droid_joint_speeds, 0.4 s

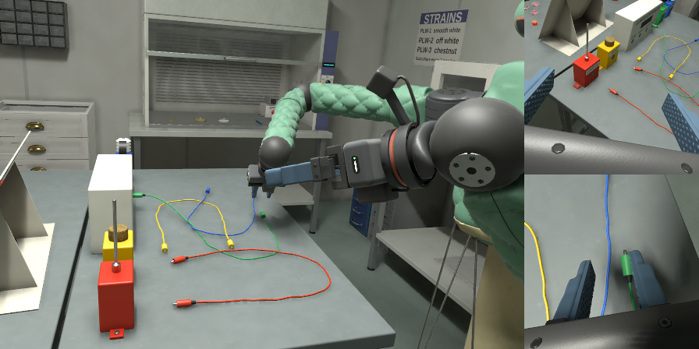R joints 78 85 -93 130 -115 115 159, 475 -576 84, -26 -57 -78, -91 42 0, 36. L joints 53 19 -22 97 -95 79 -32, 861 25 363, 20 -91 -37, -98 -19 -7, 110. Torso joints 664. Camera 1222 410 512, -58 -77 -28, -81 58 7

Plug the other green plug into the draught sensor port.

[-0.08, -0.02, -0.01, 0.02, -0.01, -0.04, 0.10, 0.67, 0.00, 0.00, 0.00, 0.00, 0.00, 0.00, 0.00, 0.00, 0.000]
